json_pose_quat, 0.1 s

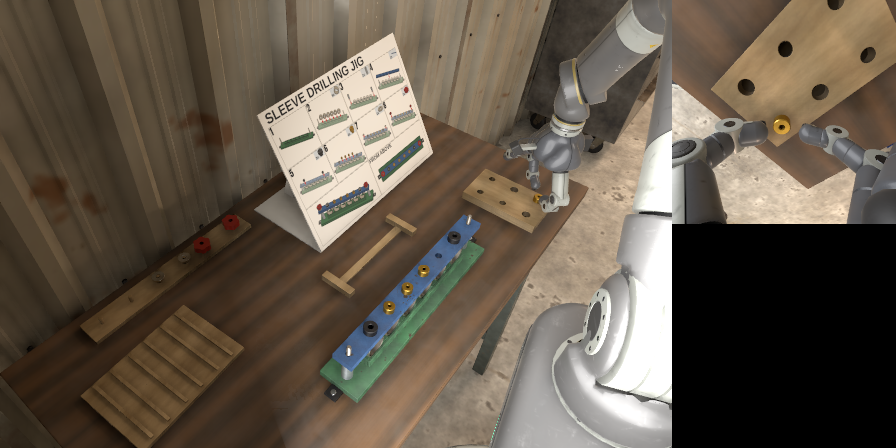R 216 -555 35, 0 0 -100, 56 -83 0, 31, tips 0 -29 158, 30 125 157, 0 26 160, -30 125 157. Base. Camera 217 410 816, 32 -62 -72, -88 -47 2
{"arm": {"position": [0.216, -0.555, 0.035], "rotation": [0.002, -0.957, -0.292, 0.000], "gripper": 0.031, "thumb": [0.000, -0.029, 0.158], "index": [0.030, 0.125, 0.157], "middle": [0.000, 0.026, 0.160], "ring": [-0.030, 0.125, 0.157]}, "base": [0.000, 0.000, 0.000]}

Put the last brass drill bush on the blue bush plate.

{"arm": {"position": [0.216, -0.554, 0.027], "thumb": [0.000, -0.028, 0.158], "ring": [-0.030, 0.124, 0.158]}, "base": [0.000, 0.000, 0.001]}
